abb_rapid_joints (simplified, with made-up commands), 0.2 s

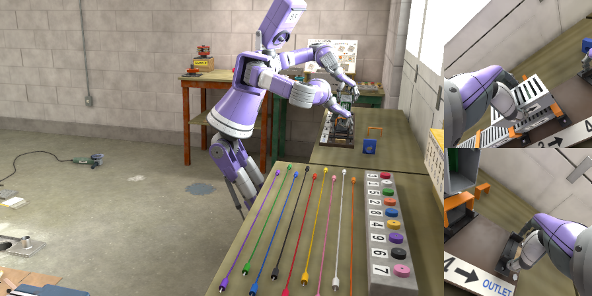R joints 103 45 -94 130 40 -84 89, 450 -91 955, 0 2 -100, 100 0 0, 42, tips 15 9 124, 16 87 125, 6 45 63, -10 43 56. L joints 127 49 -97 130 62 -82 85, 460 116 1060, -1 0 -100, -100 -1 1, 48, tips 15 -14 125, 24 -77 125, 6 -77 125, -10 -43 56. Torso joints 453. Base. Camera 477 -2107 1499, -27 91 -31, 96 29 0
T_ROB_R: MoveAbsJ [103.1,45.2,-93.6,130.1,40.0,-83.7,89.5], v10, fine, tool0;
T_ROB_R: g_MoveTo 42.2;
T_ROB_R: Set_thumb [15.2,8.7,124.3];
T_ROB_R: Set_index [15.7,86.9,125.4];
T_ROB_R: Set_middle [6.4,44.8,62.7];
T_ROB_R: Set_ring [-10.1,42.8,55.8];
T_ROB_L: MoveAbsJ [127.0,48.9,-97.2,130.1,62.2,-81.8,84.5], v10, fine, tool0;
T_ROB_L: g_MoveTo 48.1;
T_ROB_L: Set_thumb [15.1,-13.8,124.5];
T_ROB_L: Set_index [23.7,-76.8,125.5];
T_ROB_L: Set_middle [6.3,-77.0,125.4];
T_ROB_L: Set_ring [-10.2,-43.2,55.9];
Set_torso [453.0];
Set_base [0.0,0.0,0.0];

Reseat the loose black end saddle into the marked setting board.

T_ROB_R: MoveAbsJ [101.8,44.9,-94.3,129.6,38.2,-83.1,89.9], v50, fine, tool0;
T_ROB_R: g_MoveTo 26.7;
T_ROB_R: Set_thumb [16.3,26.5,122.6];
T_ROB_R: Set_index [16.6,69.3,124.5];
T_ROB_R: Set_middle [6.4,44.3,63.4];
T_ROB_R: Set_ring [-10.1,42.8,55.7];
T_ROB_L: MoveAbsJ [127.2,48.9,-97.1,130.1,62.3,-81.9,84.5], v10, fine, tool0;
T_ROB_L: g_MoveTo 33.2;
T_ROB_L: Set_thumb [17.0,-36.7,120.5];
T_ROB_L: Set_index [22.7,-64.6,123.6];
T_ROB_L: Set_middle [5.6,-65.8,122.6];
